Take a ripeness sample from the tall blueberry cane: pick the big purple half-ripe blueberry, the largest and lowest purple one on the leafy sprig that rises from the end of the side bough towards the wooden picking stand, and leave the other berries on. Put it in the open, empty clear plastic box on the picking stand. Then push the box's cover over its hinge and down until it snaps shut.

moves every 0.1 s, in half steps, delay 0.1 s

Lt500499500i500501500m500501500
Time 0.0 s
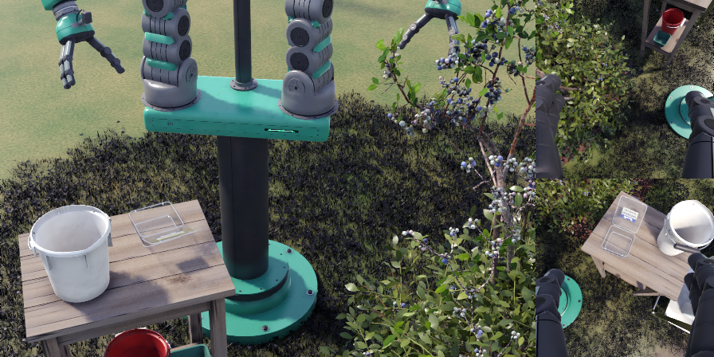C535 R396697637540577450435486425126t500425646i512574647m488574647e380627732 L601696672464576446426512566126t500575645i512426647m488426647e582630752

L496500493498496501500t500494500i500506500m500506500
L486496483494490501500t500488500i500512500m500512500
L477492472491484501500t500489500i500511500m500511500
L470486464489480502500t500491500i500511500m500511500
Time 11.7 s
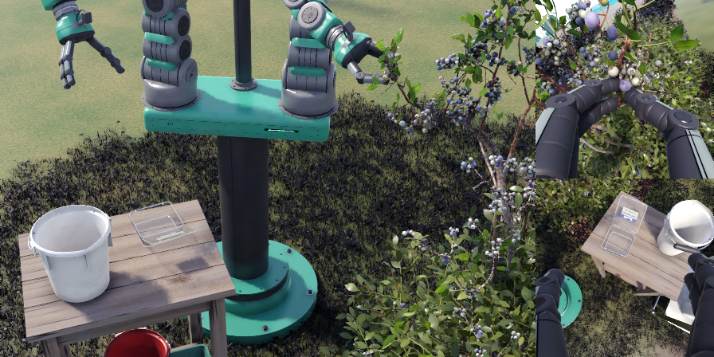C535 R396697637540577450435486425126t500425646i512574647m488574647e380627732 L565684608560521422423543453005t500508645i512487647m488486646e515632712

hold
hold
Le484504500
Le463510500
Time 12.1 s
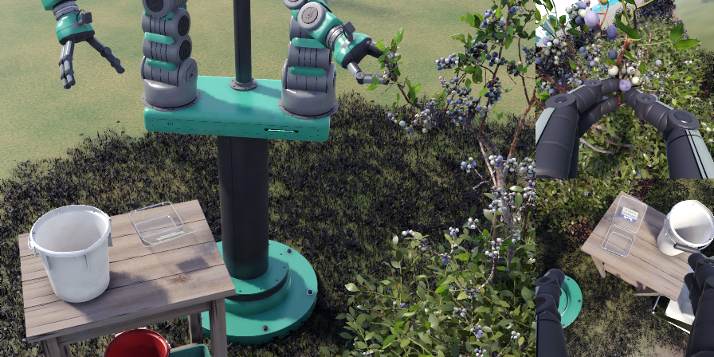C535 R396697637540577450435486425126t500425646i512574647m488574647e380627732 L565684608560521422423543453005t500508645i512487647m488486646e516632712

Le453516499
Le452520500
Le453522499
Le455524498
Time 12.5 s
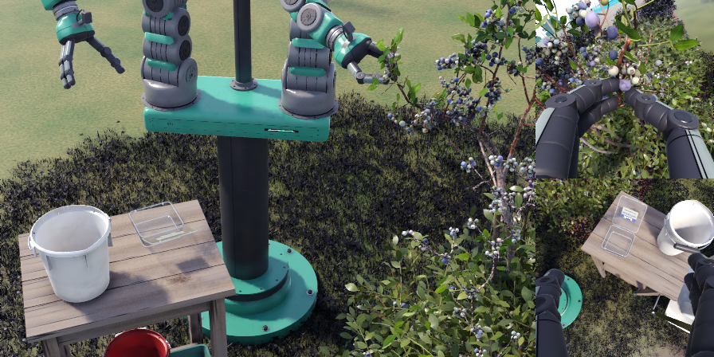C535 R396697637540577450435486425126t500425646i512574647m488574647e380627732 L565684608560521422423543452005t500508645i512487647m488486646e507635712

Le457526497
Le460528498
Le464526498
Le470526496
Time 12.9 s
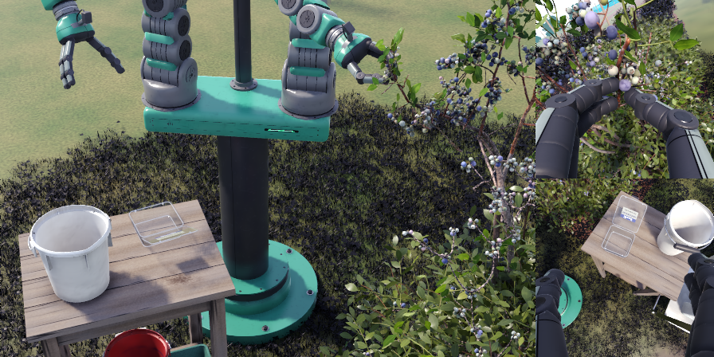C535 R396697637540577450435486425126t500425646i512574647m488574647e380627732 L565684608560521422423543452005t500508645i512487647m488486646e497640712

Le473524497
Le478520499
Le483518498
Le486516499
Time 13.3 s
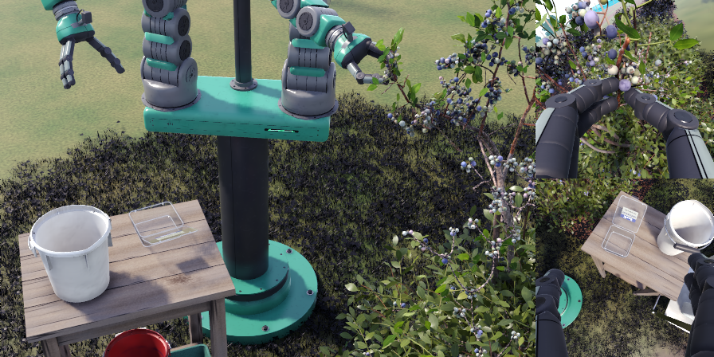C535 R396697637540577450435486425126t500425646i512574647m488574647e380627732 L565684608560521422423543452005t500508645i512487647m488486646e491645711

Le487514498
hold
Le493510500
hold
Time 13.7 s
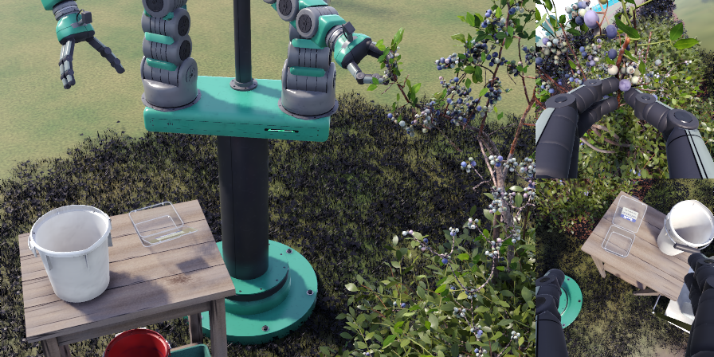C535 R396697637540577450435486425126t500425646i512574647m488574647e380627732 L565684608560521422423543453005t500508645i512487647m488486646e489648710

Le493510500
hold
hold
Le496508500
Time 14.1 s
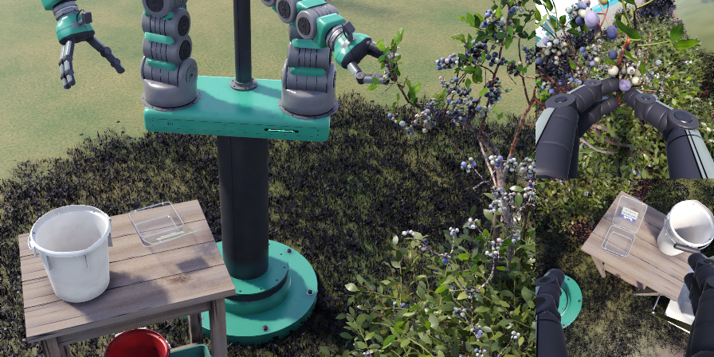C535 R396697637540577450435486425126t500425646i512574647m488574647e380627732 L565684608560521422423543453005t500508645i512487647m488486646e487650710

hold
hold
hold
Le496506500
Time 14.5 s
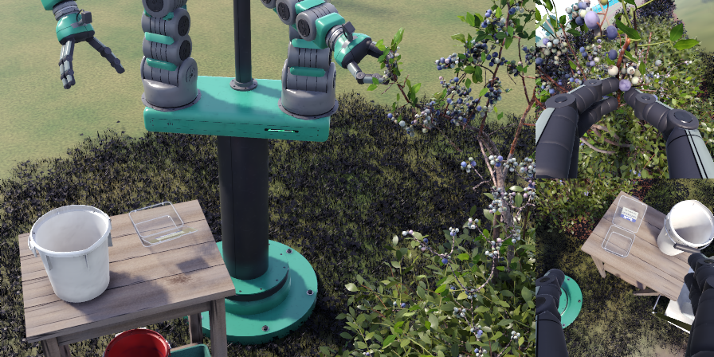C535 R396697637540577450435486425126t500425646i512574647m488574647e380627732 L565684608560521422423543453005t500508645i512487647m488486646e487651710

hold
hold
hold
hold
Le496508500
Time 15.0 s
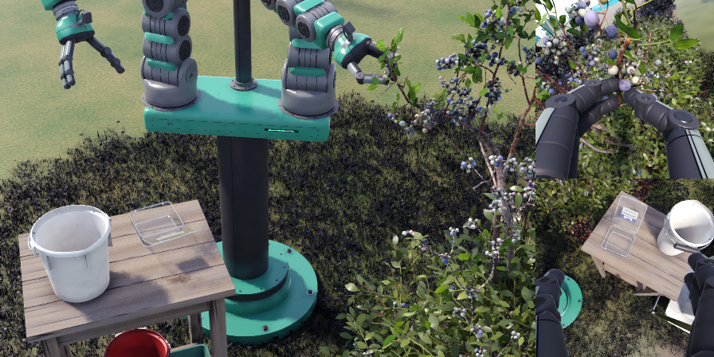C535 R396697637540577450435486425126t500425646i512574647m488574647e380627732 L565684608560521422423543453005t500508645i512487647m488486646e486652710

L500500500
hold
hold
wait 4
Le495508499
